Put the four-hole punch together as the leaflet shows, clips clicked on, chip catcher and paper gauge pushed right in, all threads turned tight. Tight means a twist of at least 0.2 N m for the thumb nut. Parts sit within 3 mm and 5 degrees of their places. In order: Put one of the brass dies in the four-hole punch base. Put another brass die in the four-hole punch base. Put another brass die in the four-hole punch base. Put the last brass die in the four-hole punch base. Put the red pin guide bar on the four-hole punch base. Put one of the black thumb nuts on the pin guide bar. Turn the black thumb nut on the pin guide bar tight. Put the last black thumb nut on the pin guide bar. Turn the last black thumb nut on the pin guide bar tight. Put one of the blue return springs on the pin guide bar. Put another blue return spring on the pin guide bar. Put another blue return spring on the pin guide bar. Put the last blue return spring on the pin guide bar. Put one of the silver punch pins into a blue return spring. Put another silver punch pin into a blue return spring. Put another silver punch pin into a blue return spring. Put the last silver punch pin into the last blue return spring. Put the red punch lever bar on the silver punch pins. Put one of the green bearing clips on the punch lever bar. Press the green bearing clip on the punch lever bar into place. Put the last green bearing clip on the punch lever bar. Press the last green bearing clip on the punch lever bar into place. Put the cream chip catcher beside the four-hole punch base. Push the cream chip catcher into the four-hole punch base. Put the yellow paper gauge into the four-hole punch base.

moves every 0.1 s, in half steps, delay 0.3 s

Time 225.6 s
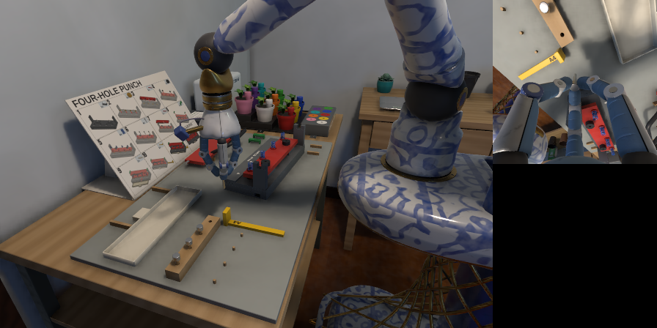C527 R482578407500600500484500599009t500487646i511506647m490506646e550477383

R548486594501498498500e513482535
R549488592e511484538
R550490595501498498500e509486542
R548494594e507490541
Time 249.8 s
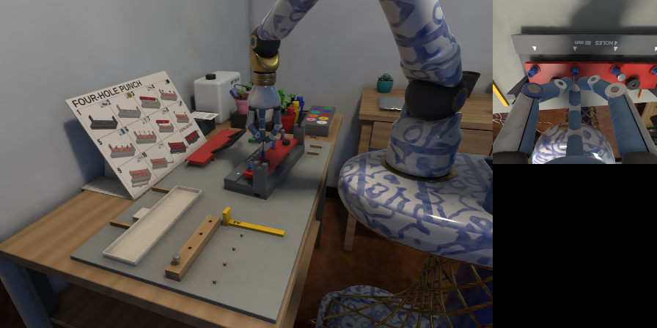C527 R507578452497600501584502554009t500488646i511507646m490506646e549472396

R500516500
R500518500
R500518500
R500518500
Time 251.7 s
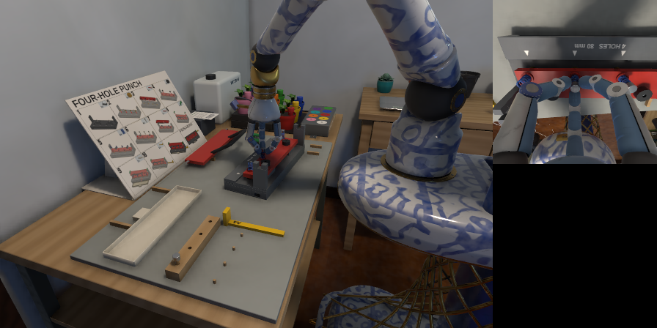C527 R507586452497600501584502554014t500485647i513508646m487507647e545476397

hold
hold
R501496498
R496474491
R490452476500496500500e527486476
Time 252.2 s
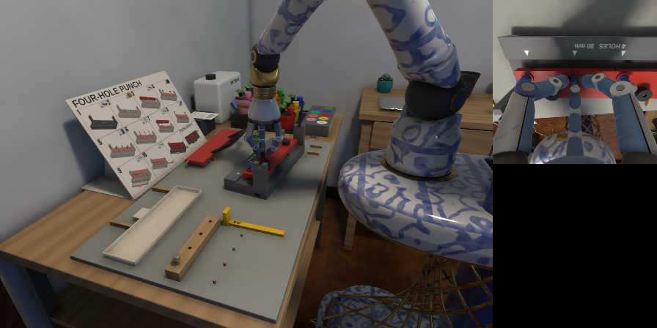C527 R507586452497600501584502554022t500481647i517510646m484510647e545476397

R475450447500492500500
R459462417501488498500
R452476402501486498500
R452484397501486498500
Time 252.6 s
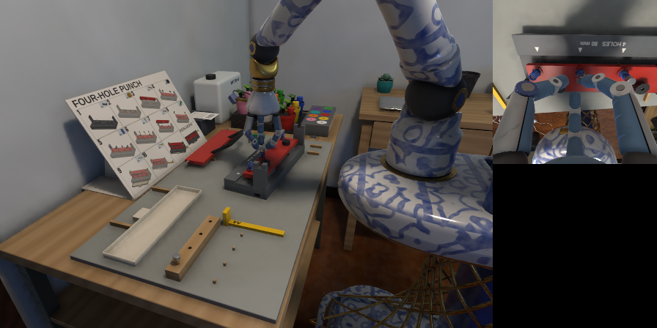C527 R505580449497600501583502555022t500481647i517510646m484510647e548474395

R452492397498486499500
R451498396498484499500
R452502397498484499500
R452504397498486499500e494528458
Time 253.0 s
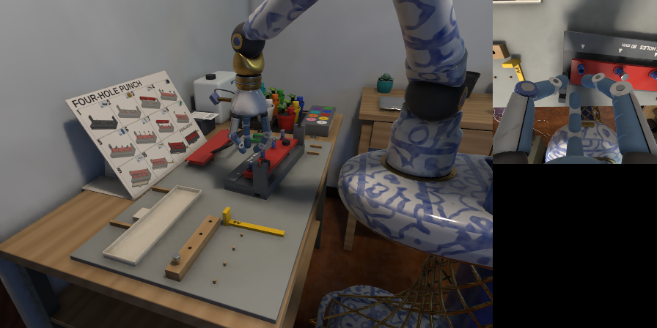C527 R495575428498600501578501563022t500481647i517510646m484510647e553474385

R452508397500486500500
R450512398500486500500
R451516399498486499500
R451518399498484499500
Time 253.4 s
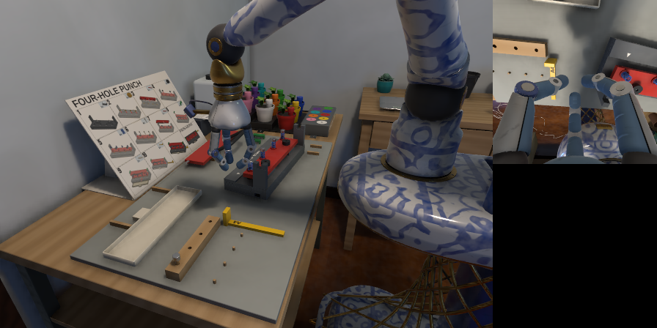C527 R483575403499600501569500572022t500481647i517510646m484510647e553480374

R453522400497484501500
R453526400497486501500
R451532403497486501500e470558472
R454536407499488502500
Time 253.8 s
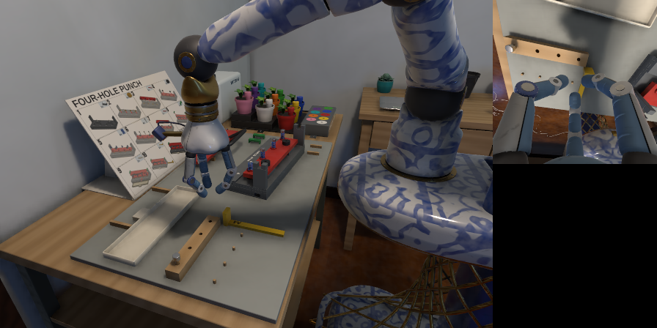C527 R474579385500600501562499579022t500481647i517510646m484510647e549486369

R463538424499490502500
R472532443499492502500
R484518471
R495506493497498501500
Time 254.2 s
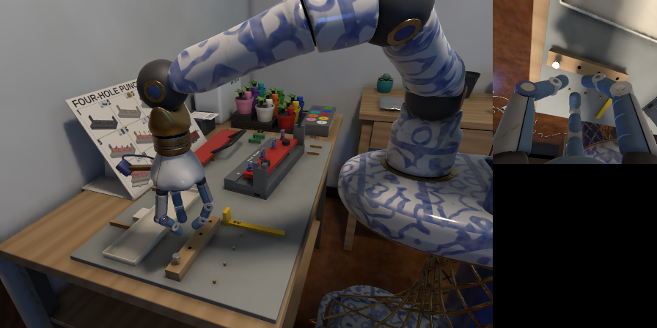C527 R465586364500600501554499584022t500481647i517510646m484510647e543498363

hold
hold
R498512499
R498524499
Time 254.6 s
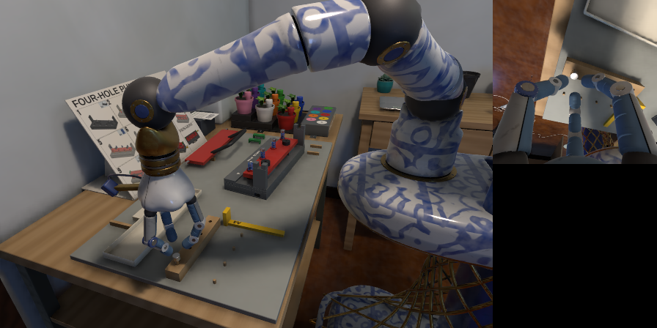C527 R462589359500600500551500586022t500481647i517510646m484510647e540504361

R498528499
R500524500
R500520500
R500516500
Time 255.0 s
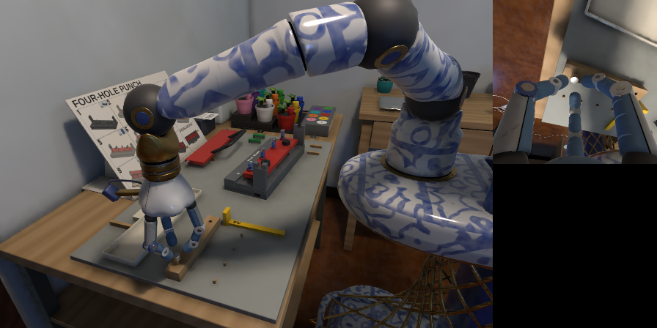C527 R462592359500600500551500586022t500481647i517510646m484510647e539505361

R500508500
hold
hold
R500500500t500505500i496498500m504497500
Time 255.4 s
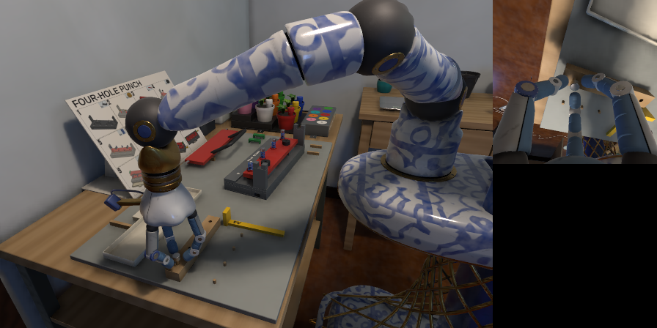C527 R462596358500600500551500586022t500481647i517510646m484510647e539507361

hold
Rt500505500m505497500
Rt500505500i496498500m505497500
Rt500505500i496498500m505497500
Rt500500499i498499500m501500500
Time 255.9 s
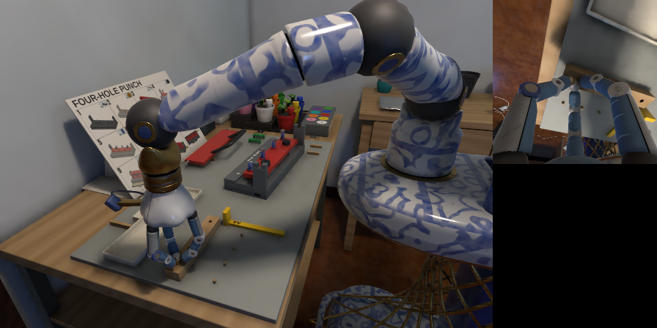C527 R462597358500600500551500586015t500485647i514508646m486508647e539507361

Rt500503498i496497498m506497497
Rt500507496i491495495m510494494
Rt500510495i488493492m513492491
Rm512493492
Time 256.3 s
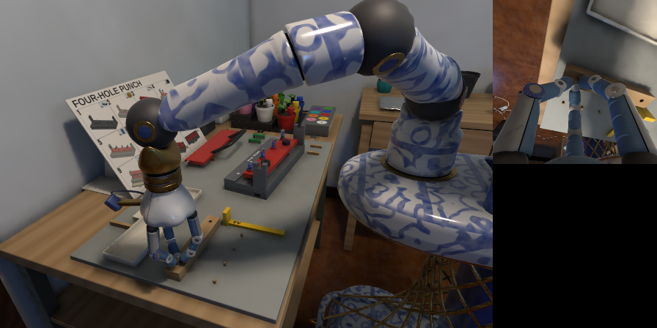C527 R462596358500600500551500586011t500487647i512507647m488507648e539507361

R500486500
R500464500i489494494
R507442513500502500500
R516428537500504500500
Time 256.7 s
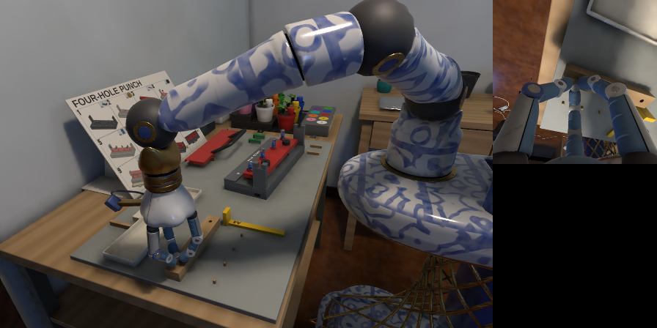C527 R462596358500600500551500586008t500488646i511506646m490506646e539507361

R529434562500506500500e527446513
R538450583501508498500
R544464596501512498500
R547474600501512498500
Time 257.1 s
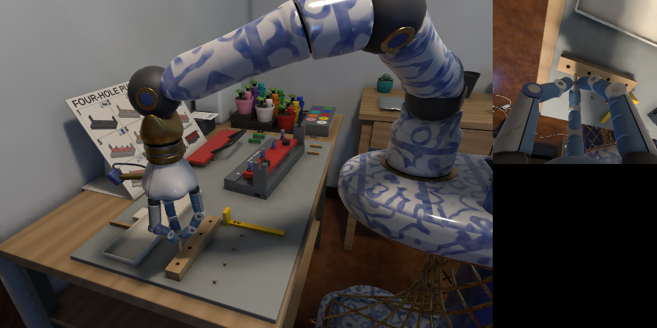C527 R464584363500600499553501585008t500488646i512506646m490506646e541500363

R548480603501512498500
R546486602501510498500
R545488603503510499500
R548490603503510499500e514470528
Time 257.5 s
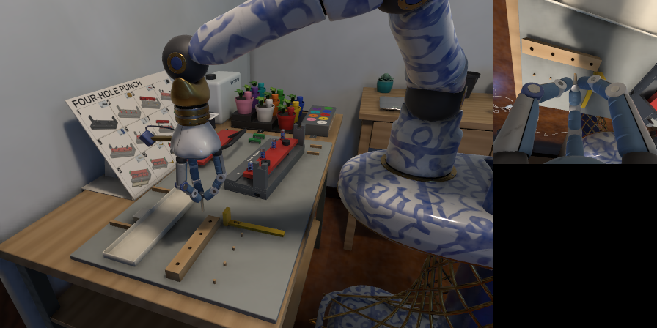C527 R474577386500600499560501580008t500488646i512506646m490506646e549486369

R549492604501512498500e510474531
R546494602500512500500e505476535
R546496602501512498500
R547500600501510498500
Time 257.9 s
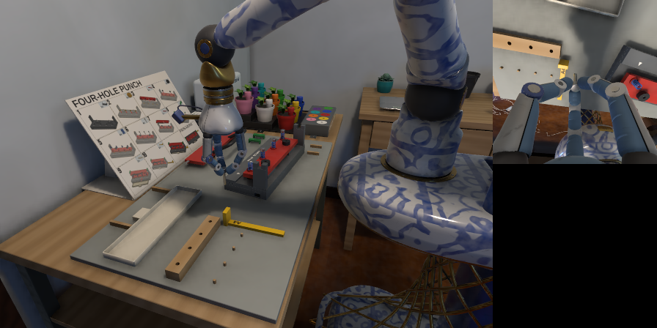C527 R483575405500600500566500576008t500488646i512506646m490506646e552480375

R541504590503510499500
R534506574502508501500
R523504550
R511502522501502498500
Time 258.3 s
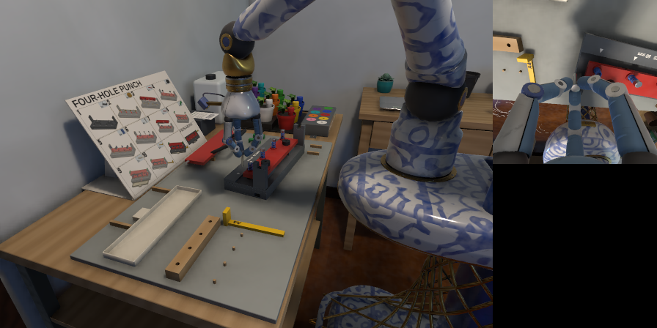C527 R493575426500600499572500570008t500488646i512506646m490506646e552475383

R502500505
Rm511492494
hold
hold
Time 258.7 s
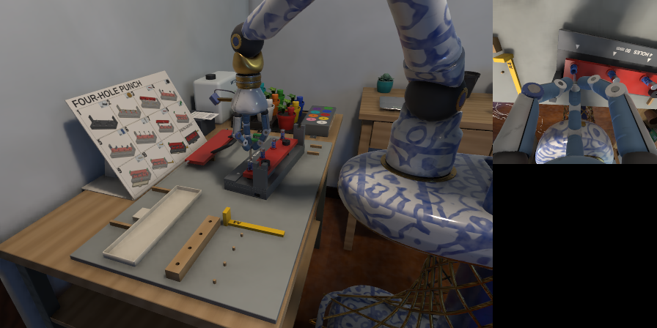C527 R497575435500600500574500567008t500488646i512506646m490506646e551474388

R499504497501500503500
R499508497
R499508497
R500506500
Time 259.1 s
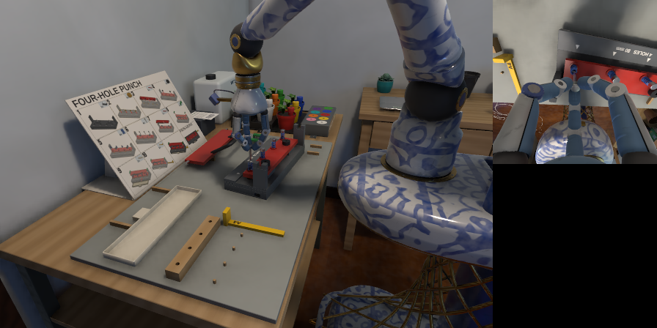C527 R497576435500600500574500567009t500488646i511506646m490505647e551474388

R500506500
R500508500
R500510500
R500512500
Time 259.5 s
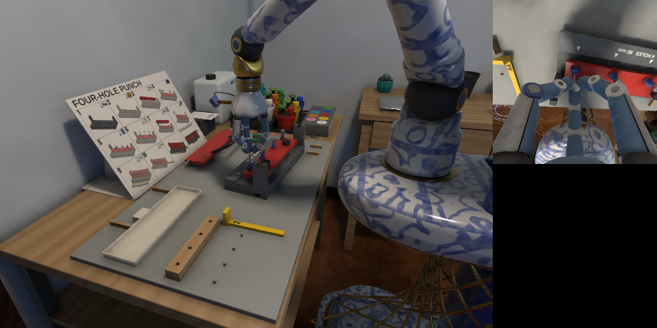C527 R497577434499600501574500567009t500488646i511506646m490505647e551474387

R502514501
R502516501
R502518501
R500518500499500502500
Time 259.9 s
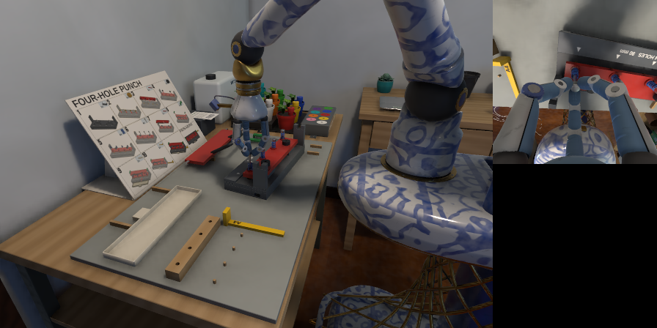C527 R497580434499600501574500568009t500488646i511506646m490505647e550475387

R500518500
R500516500
R500514500
R500508500
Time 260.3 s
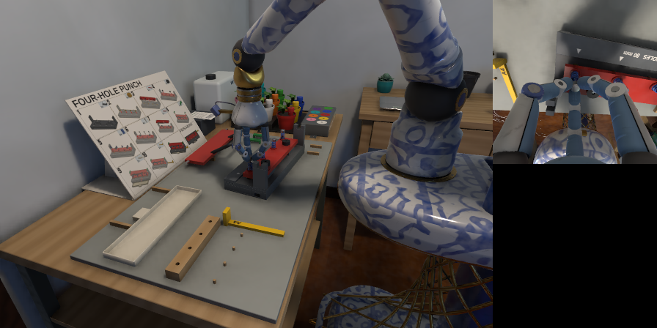C527 R497583434499600500574501567009t500488646i511506646m490505647e548476388

hold
R500500500
hold
hold
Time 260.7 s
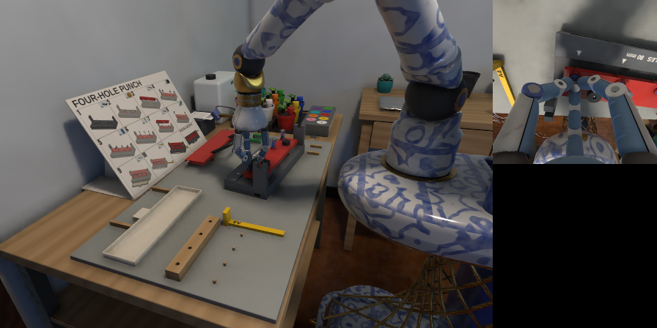C527 R497586434499600500574501567008t500488646i511506646m490505647e547477388

Rt500504498i494497497m506496497
Rt500499500i499500500m501500500
Ri501500500m499500500
Rt500499500i501501500m498501500
Rt500498500i502501500
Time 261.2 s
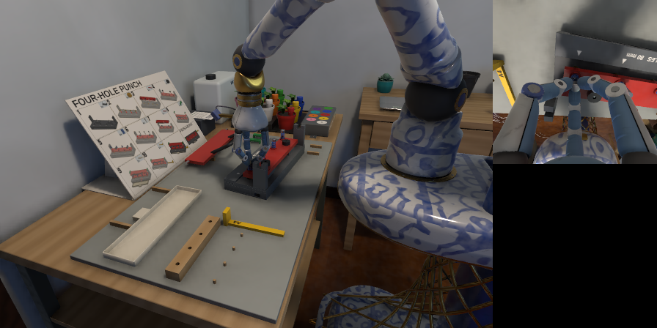C527 R497586434499600500574501567009t500488646i512506646m490505647e547477388

Rt500497500i502502500m498501500
Rt500492500i508504500m492505500
Rt500487500i512507500m488508500
Rt500483500i516509500m484510499
Rt500482500i517510500m483510500
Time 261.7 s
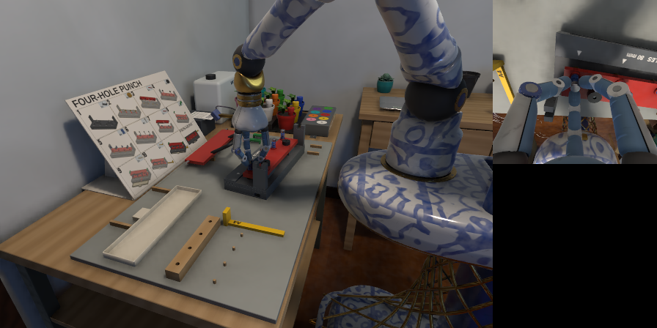C527 R497586434499600500574501567014t500485646i514508646m487507647e547477388

Rt500482500i517510500m483510500
Rt500482500i517510500m483510500
Rt500482500i516510500m484509500
Rt500484500i514508500m486508500
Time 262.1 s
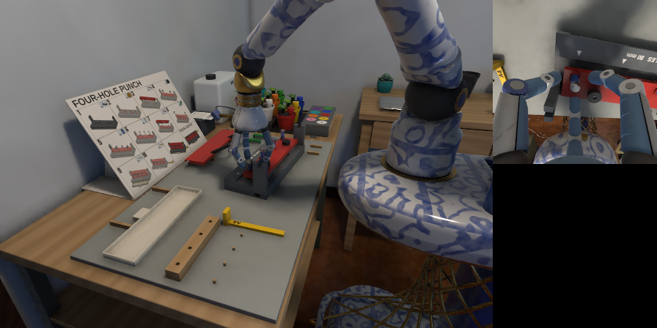C527 R497586434499600500574501567050t500467647i529516646m472516647e547477388

Ri508505500
hold
hold
hold
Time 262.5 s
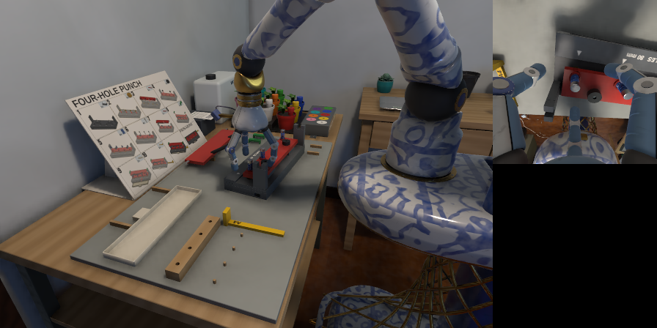C527 R497586434499600500574501567094t500445647i548528647m453527647e547477388

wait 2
R497488505
R491466516e504496500
R480458539
R466470568501502498500
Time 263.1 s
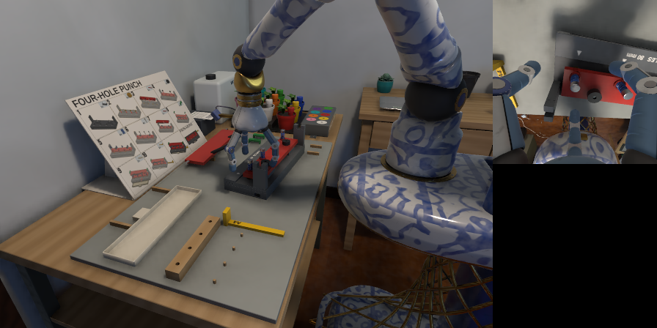C527 R497586434499600500574501567103t500440647i552530647m449530647e547477388

R454484589
R449494598500504500500
R449500598
R451504599500504500500
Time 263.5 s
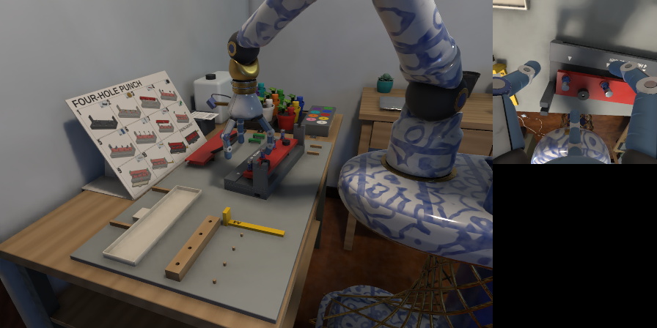C527 R492579445499600500574500567103t500440647i552530647m449530647e541480394

R450510600
R449512598
R450514596501502503500
R450518596501504503500
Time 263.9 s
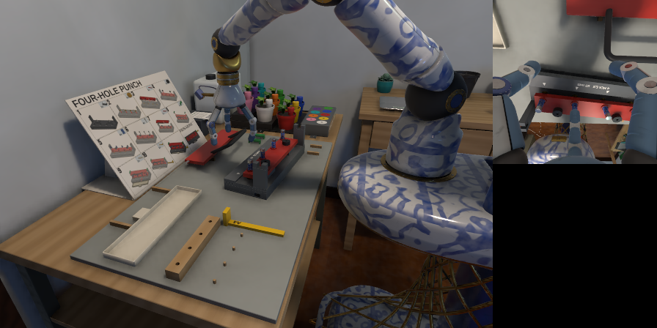C527 R483579463500600500576500565103t500440647i552530647m449530647e532487405

R450524596
R451528594502502501500
R457534579501502503500
R469538558501502503500
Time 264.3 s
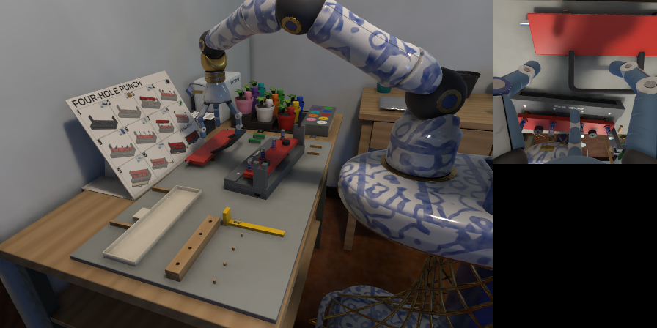C527 R473582483501600500577500564103t500440647i552530647m449530647e523500423

R481530533501502503500
R489516515
hold
hold
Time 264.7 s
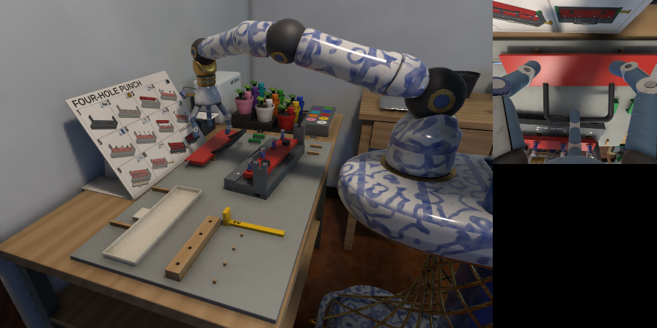C527 R465589500501600500578499563103t500440647i552530647m449530647e521516442

hold
R500518500
R498536499
R498544499
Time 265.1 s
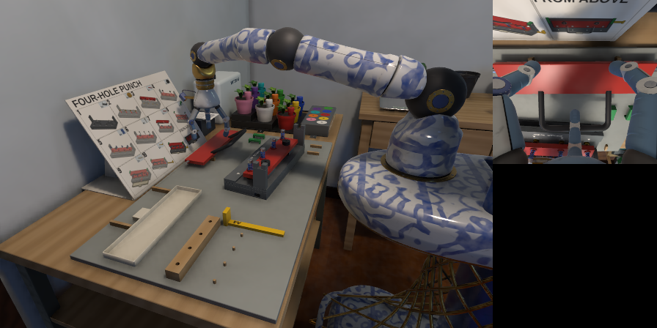C527 R463591502500600500578500562103t500440647i552530647m449530647e521519445

R498538499
R500530500
R500522500
R500512500
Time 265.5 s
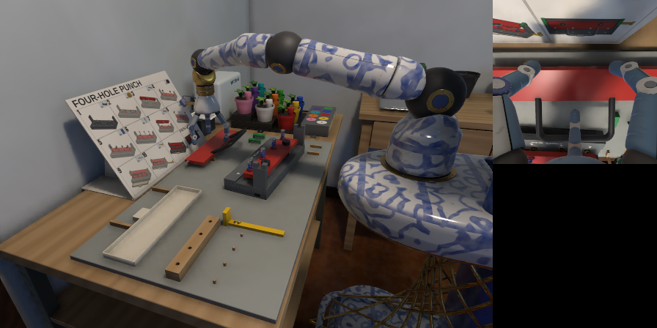C527 R463597502500600500578500562103t500440647i552530647m449530647e520522445

hold
hold
hold
Rt500513500i491494500m513492500
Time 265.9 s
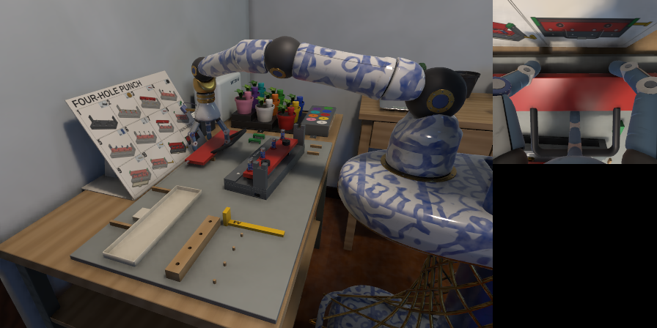C527 R463602502500600500578500562103t500440647i552530647m449530647e520524445

hold
Ri492495500m513492500
Rt500509499i493497500m513493499
R502498501500498500500t500510499i491498499
Ri488498499m513492499
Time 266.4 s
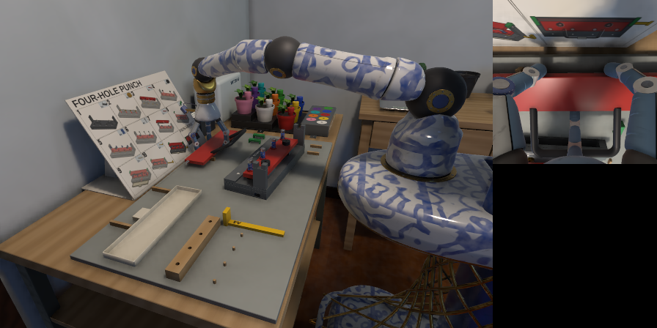C527 R463602502500600500578500562089t500448647i546525647m453527647e520524445

Rt500508499i487498498
Rt500506499i486499498
Ri486501499
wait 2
R501480498e498496492
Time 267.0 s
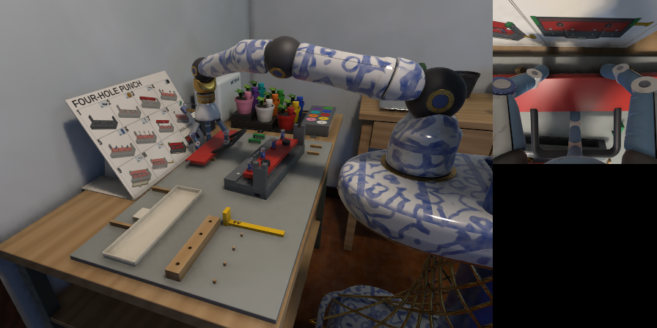C527 R463602502500600500578500563084t500452646i542523646m453528647e520524445

R502460497500496500500e502480488
R510444490500484500500e505458480
R521444484500470500500i506501500e505444471
R525456480500464500500e505446466
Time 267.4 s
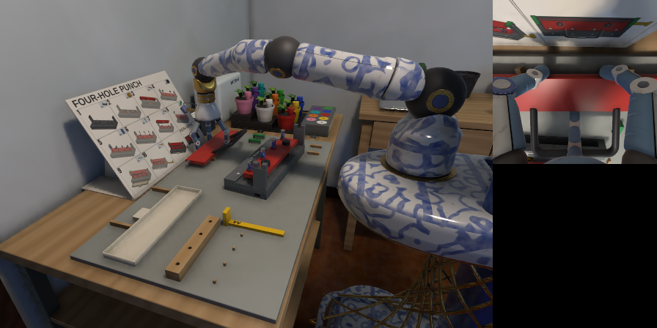C527 R463601502500600500578500563084t500452646i540523647m451527647e520524444

R525466480500462500500i510500501e507452467
R528472479498460499500
R528476479499460497500
R525480480501462498500
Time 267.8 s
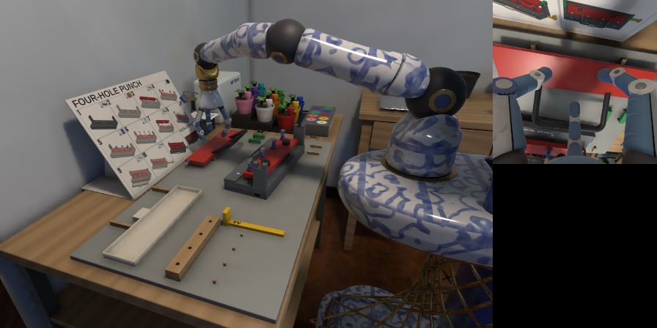C527 R466590499499600500565500576069t500457646i539524646m466519646e520514439

R525480480500462500500
R525482480500462500500
R527484481499462497500
R526484478499460497500
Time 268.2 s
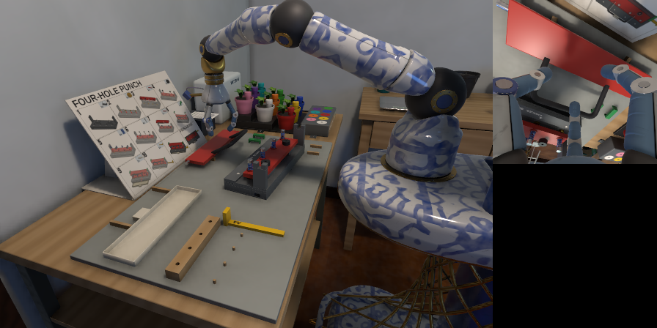C527 R472585495500600501540500591071t500457646i542524647m466519646e523504433

R525484480500460500500
R527486481500460500500
R525488480498462499500
R525488480498462499500
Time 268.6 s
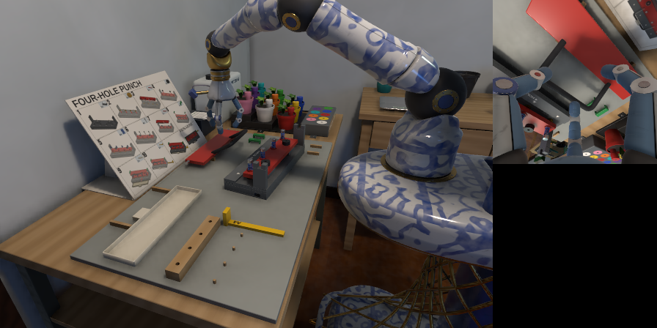C527 R477581490500600500513500599071t500457646i542524647m466519646e526496429

R527488481500462500500
R528488479501462498500
R526490478499462497500e518476485
R525490480498462499500
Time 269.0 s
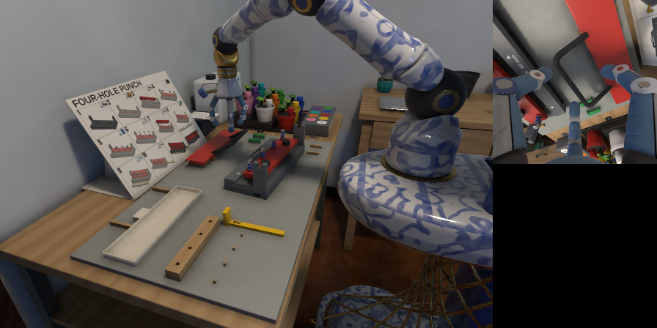C527 R484578486499600500480500598071t500457646i542524647m466519646e532487425

R527490481500462500500
R527492481500460500500
R525492480498460499500
R525494480498462499500
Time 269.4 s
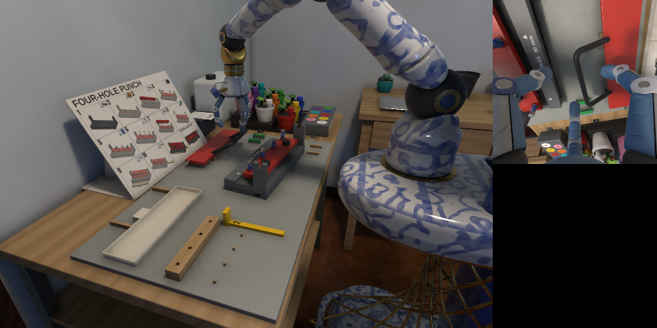C527 R488577482500600500457500590071t500457646i542524647m466519646e536482423

R525494480500462500500
R525494480500462500500
R527494481499462497500
R527496481499462497500
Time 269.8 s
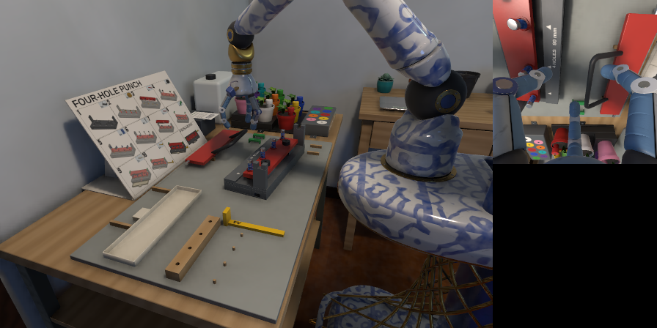C527 R494575477500600500433500574071t500457646i542524647m466519646e542477422

R526496478500460500500
R525496480500460500500
R525496480500462500500
R525498480498462499500
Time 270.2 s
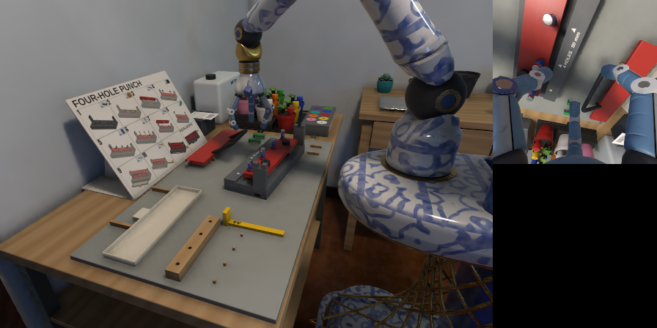C527 R500574473500600500413500549071t500457646i542524647m466519646e550471421

R527498481498460499500
R527500481500460500500
R525500480500462500500
R526502478498462499500
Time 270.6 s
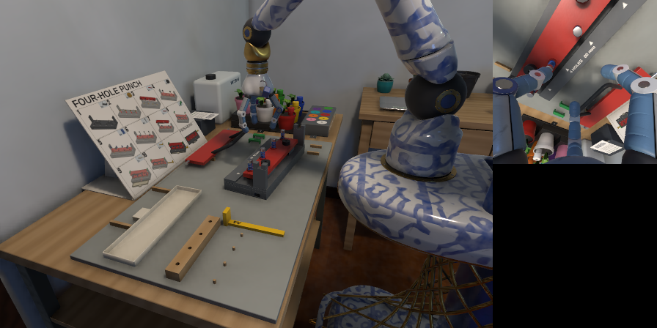C527 R505573468500600500403500522071t500457646i542524647m466519646e556467420

R527502481499462497500
R527504481500460500500
R525504480500460500500
R525506480500462500500
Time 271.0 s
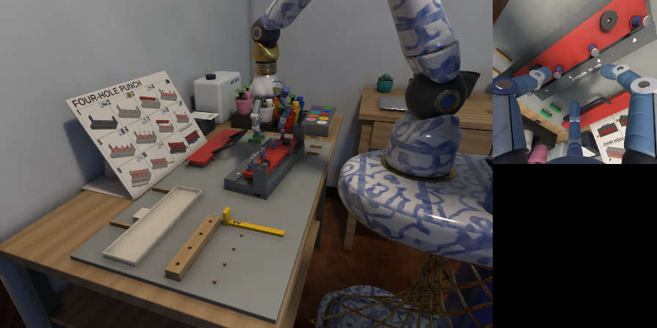C527 R510574464500600500400500498071t500457646i542524647m466519646e561464420

R526510478498462499500
R527512481498462499500
R524512482500464500500
R516508488500478500500
